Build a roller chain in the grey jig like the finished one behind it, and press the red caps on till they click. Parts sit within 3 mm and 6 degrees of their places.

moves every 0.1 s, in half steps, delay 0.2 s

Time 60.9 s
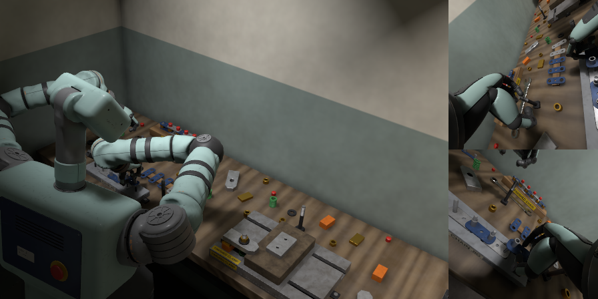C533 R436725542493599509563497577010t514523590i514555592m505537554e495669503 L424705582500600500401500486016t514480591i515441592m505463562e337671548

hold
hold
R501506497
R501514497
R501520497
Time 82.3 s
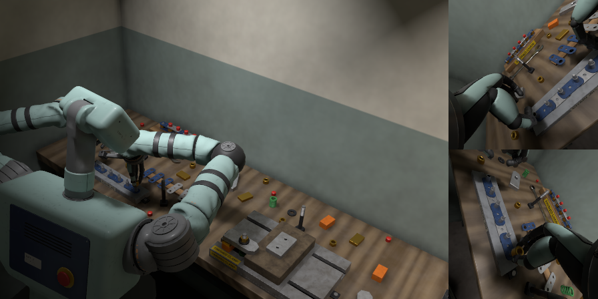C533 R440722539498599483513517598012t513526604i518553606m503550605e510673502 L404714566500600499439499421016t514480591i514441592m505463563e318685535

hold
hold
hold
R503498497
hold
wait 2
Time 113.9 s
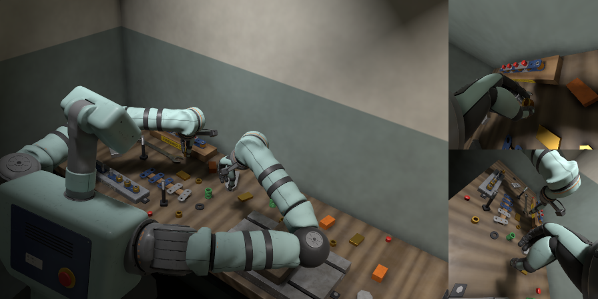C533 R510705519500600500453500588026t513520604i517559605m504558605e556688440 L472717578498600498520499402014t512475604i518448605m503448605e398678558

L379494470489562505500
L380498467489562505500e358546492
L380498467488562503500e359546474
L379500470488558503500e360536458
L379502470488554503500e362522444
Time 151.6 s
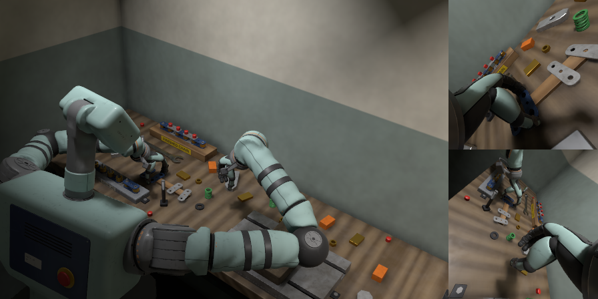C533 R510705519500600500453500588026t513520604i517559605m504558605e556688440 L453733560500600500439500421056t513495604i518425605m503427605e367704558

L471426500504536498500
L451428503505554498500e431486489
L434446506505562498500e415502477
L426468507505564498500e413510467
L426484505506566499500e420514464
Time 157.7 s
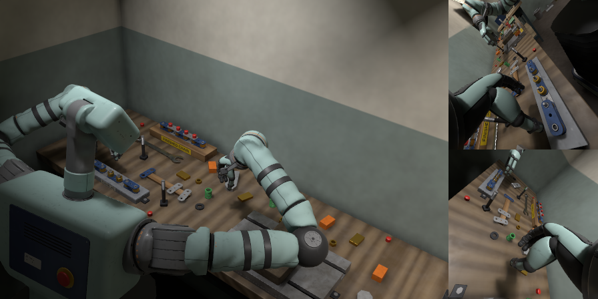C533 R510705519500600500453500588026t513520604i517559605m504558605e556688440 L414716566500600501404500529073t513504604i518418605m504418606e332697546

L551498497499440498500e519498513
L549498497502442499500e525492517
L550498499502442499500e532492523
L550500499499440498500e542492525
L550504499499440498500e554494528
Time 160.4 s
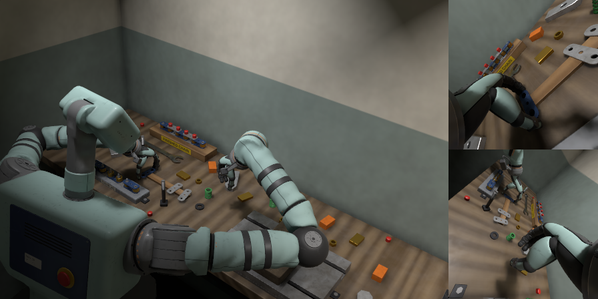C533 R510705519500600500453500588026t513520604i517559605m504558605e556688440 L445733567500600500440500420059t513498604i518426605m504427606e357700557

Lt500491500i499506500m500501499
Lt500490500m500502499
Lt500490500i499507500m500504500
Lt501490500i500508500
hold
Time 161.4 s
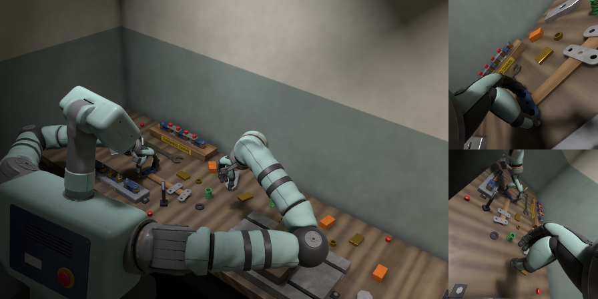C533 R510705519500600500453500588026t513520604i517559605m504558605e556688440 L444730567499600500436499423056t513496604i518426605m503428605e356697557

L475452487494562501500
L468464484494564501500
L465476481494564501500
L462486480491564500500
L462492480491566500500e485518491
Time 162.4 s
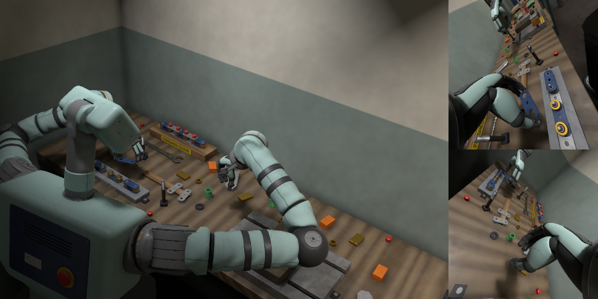C533 R510705519500600500453500588026t513520604i517559605m504558605e556688440 L428716559494599491403496522056t513496604i518426605m503428605e343697552

L474532486494532501500
L490536493496512502500
L497524497498504501500
hold
L499500498501500502500
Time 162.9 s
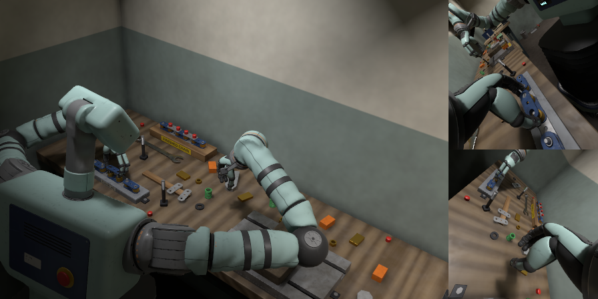C533 R510705519500600500453500588026t513520604i517559605m504558605e556688440 L420724554492599487418501557056t513496604i518426605m503428605e341702550

hold
hold
L499500498502500499500
L500502500
L499502498
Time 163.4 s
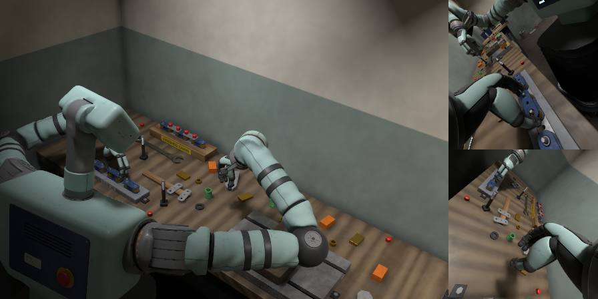C533 R510705519500600500453500588026t513520604i517559605m504558605e556687440 L420725554491599487418500557056t513496604i518426605m503428605e341702550

L499502498
L500500496
hold
L496498495
L494498496502500499500
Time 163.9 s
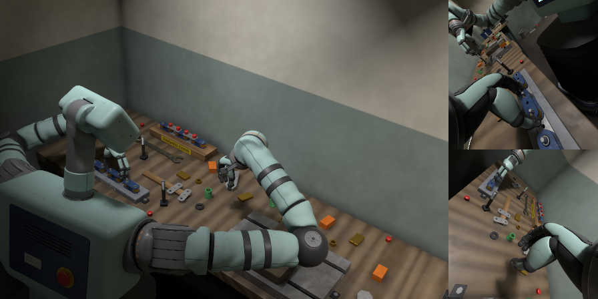C533 R510705519500600500453500588026t513520604i517559605m504558605e556687440 L420726554491599488418500557056t513496604i518426605m503428605e342703550

L496498495508500494500
L498498495514500492500
L498498495516500491500
L497498497517500488500
hold
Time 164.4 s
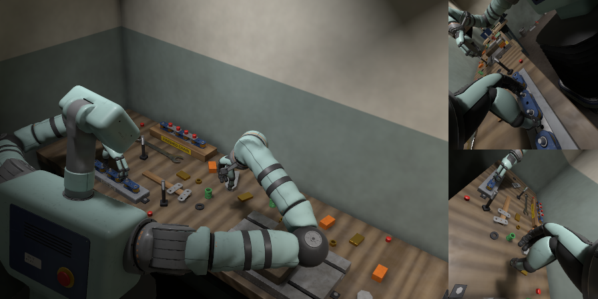C533 R510705519500600500453500588026t513520604i517559605m504558605e556687440 L420726554496600495418499557056t512496604i518426605m503428605e338705548

L501498497
hold
hold
hold
hold
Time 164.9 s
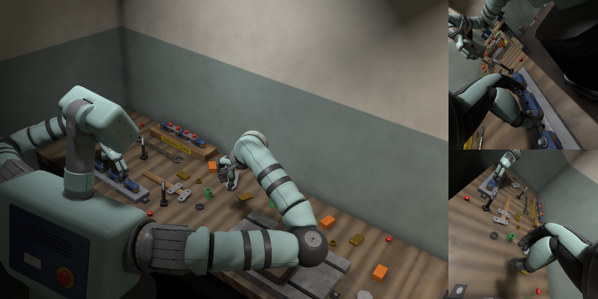C533 R510705519500600500453500588026t513520604i517559605m504558605e556688440 L420727554500600501418500557056t513496604i518426605m503428605e337706547

Lt501492500i499506500m500502500
L499498498t500497500i500503500m500501500
Lt500501500i500499500m500499500
Lt500501500
Lt500502500i500498500m500498500
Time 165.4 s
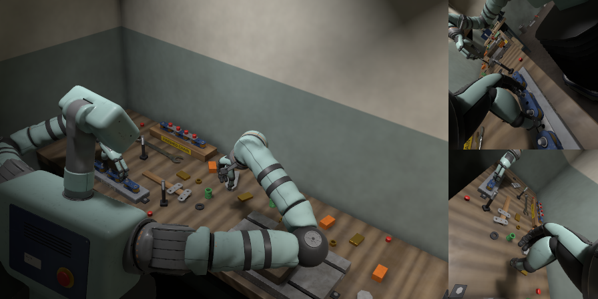C533 R510705519500600500453500588026t513520604i517559605m504558605e556687440 L420727554500600500418500557059t512497604i518425605m503427605e337706547

Lt500502500i500498500m500497500
Lt500504500i500495500m500494500
Lt500504500m500494500
hold
Lt500501500
L499496498i499500500
L499474498
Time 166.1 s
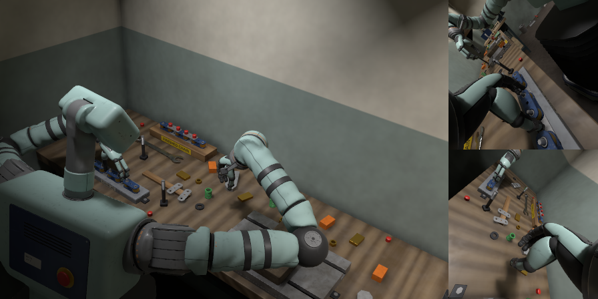C533 R510705519500600500453500588026t513520604i517559605m504558605e556687440 L420727554500600500418500557069t512502604i518420605m503421605e337706547

L504446498502496499500t500501500i500499500m500498500
L532442494502474499500i500498500m500497500e522478519
L568456489500450500500
L580472488499440498500
L578486489499436498500
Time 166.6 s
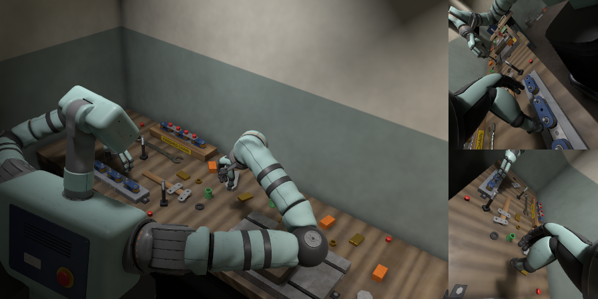C533 R510705519500600500453500588026t513520604i517559605m504558605e556688440 L427716553500600501408499540072t512503604i518418605m503418605e342700551

L572494489499434498500
L568496489499434498500e556490523
L568498489501434497500e568488524
L568498489501434497500e579478524
L569502488502434499500e591472520
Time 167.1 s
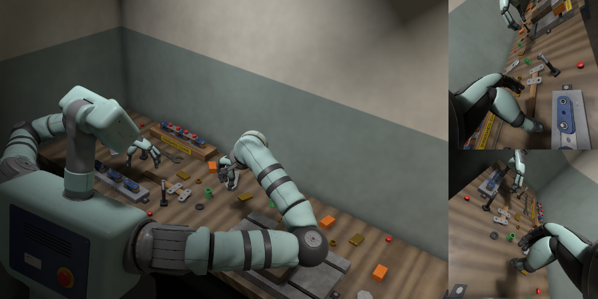C533 R510705519500600500453500588026t513520604i517559605m504558605e556688440 L448715550499600500402499479073t512503604i518418605m503418605e357695558

L572508489502434499500e603470515
L569522488501436497500e604480506
L563538489499442498500
L542544492500460500500
L516542497502478499500
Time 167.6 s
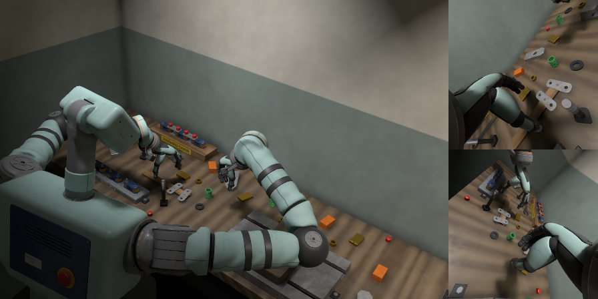C533 R510705519500600500453500588026t513520604i517559605m504558605e556688440 L465719548500600499428500430073t512503604i518418605m503418605e378689561

L501526497502490499500
L497508499
hold
hold
L497512499
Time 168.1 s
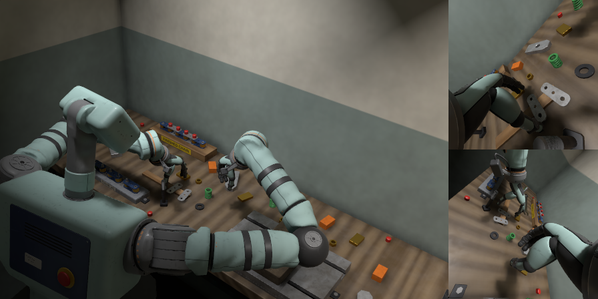C533 R510705519500600500453500588026t513520604i517559605m504558605e556688440 L470727547500600500440500420073t512503604i518418605m503418605e388690560

L497526499t500498500
L497528497t500499500i500502500m500502500
L497522499
L497510499
hold
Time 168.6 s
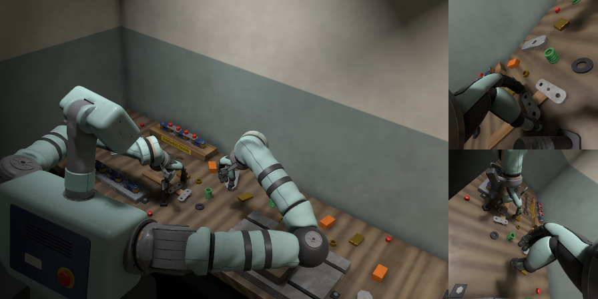C533 R510705519500600500453500588026t513520604i517559605m504558605e556688440 L470733547500600500440500420070t512502604i518419605m503419605e387695559

hold
Lt500494500i500506500m500505500
Li500510500m500510500
Lt500494500i500505500m500505500
Lt500494500i500505500m500505500
Lt500496501i500501500m501500500
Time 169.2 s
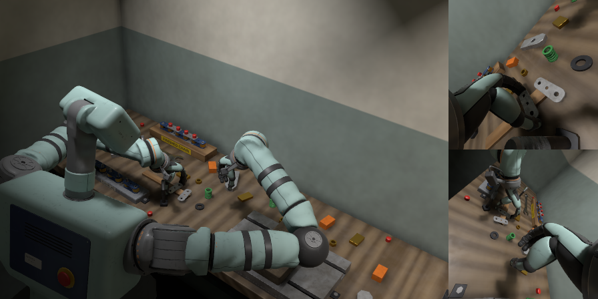C533 R510705519500600500453500588026t513520604i517559605m504558605e556688440 L470733547500600500440500420059t512498604i518426605m503427605e387695559

Lt501492501i500505500m500501500
Lt501490500i500507500m500502499
hold
Lm500502500
hold
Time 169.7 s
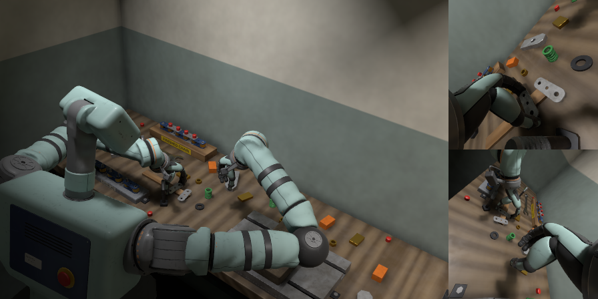C533 R510705519500600500453500588026t513520604i517559605m504558605e556688440 L470733547500600500440500420057t513496604i518426605m503427605e387695559

hold
L497470497500508500500
L493444499500518500500
L478434499500534500500
L462434498499552498500
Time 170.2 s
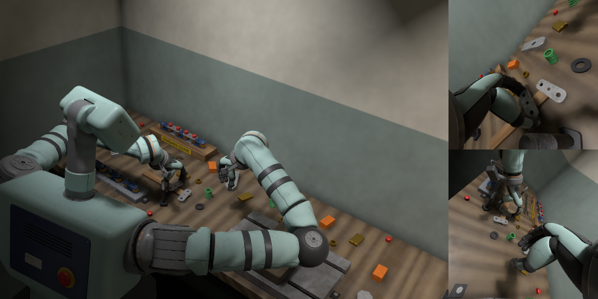C533 R510705519500600500453500588026t513520604i517559605m504558605e556688440 L469727547500600500435500424057t513496604i518426605m503427605e386692560

L449448499499562498500e423512500
L441464500500564500500e421522494
L438478499500564500500e423524489
L438488499498564501500
L438496499498564501500
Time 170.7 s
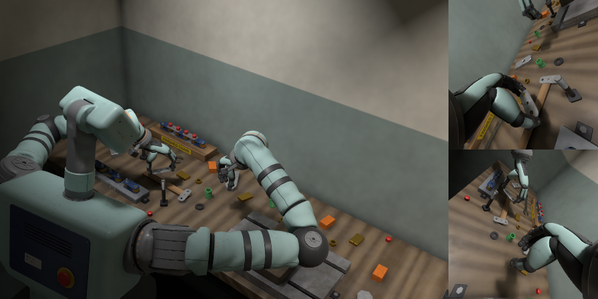C533 R510705519500600500453500588026t513520604i517559605m504558605e556688440 L456715547500600501404500471057t513496604i518426605m503427605e365693560

L437498498500564500500
L436500498500564500500
L434502499498564501500e459520483
L429510499498560501500e464520483
L431516498498554501500e466516483
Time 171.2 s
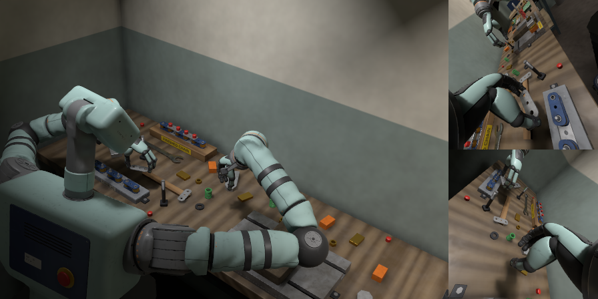C533 R510705519500600500453500588026t513520604i517559605m504558605e556688440 L438715548501600501405500532057t513496604i518426605m503427605e349698555

L453526497499538503500
L475532498499520503500
L490522498
hold
hold
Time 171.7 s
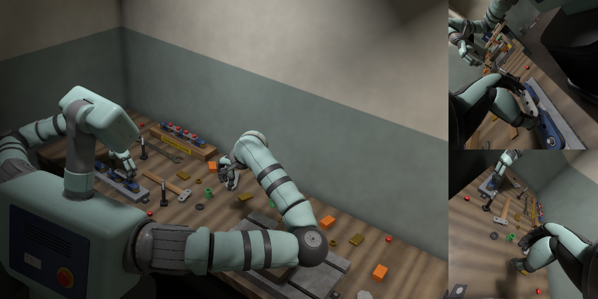C533 R510705519500600500453500588026t513520604i517559605m504558605e556688440 L428722548500600500419500559057t513496604i518426605m503427605e343702552

hold
L497500497504500498500
L497502497506498495500
L499502498
L499502498
L499504498
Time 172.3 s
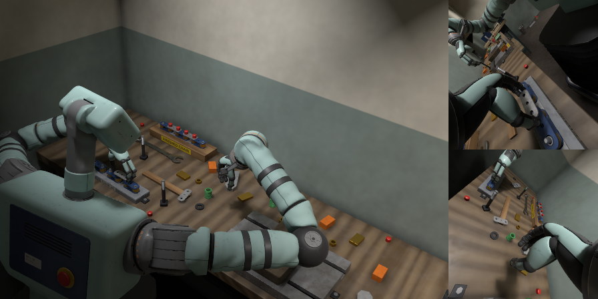C533 R510705519500600500453500588026t513520604i517559605m504558605e556688440 L427723548502600502418500558057t513496604i518426605m503427605e342703551

L499504498
hold
hold
hold
Lt500496500i499504500m500501500
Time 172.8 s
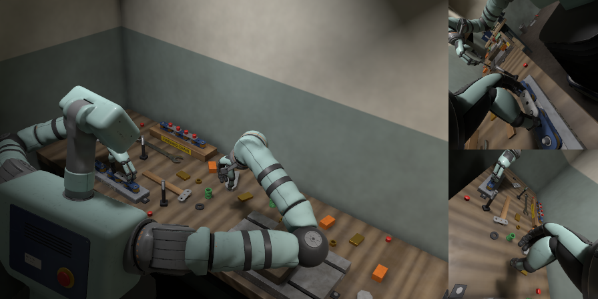C533 R510705519500600500453500588026t513520604i517559605m504558605e556688440 L428724548502600502418500558057t512496604i518426605m503427605e342704550

Lt501500500i500500501m500501500
Lt500501500i500499500m500499500
Lt500501500i500498500m500498500
Lt500502500i500498500m500497500
Lt500503500i500497500m500496500
Lt500505500i500496500m500494500
